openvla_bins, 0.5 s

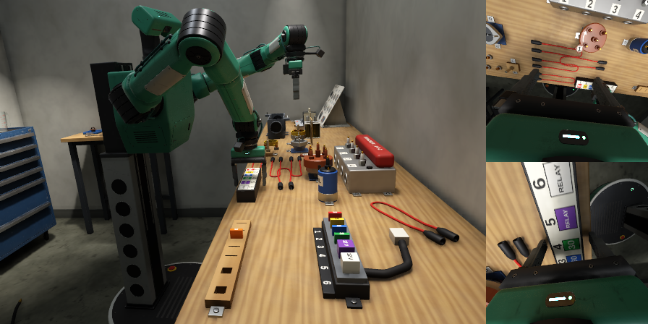R 25 69 1103, 7 97 25, -99 3 15, 86. L 198 -250 1199, 7 96 26, -15 27 -95, 110. Base. Camera 377, -7 -96 -26

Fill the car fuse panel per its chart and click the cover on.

128 128 128 128 128 128 125 128 128 128 128 128 128 255 128 128 128
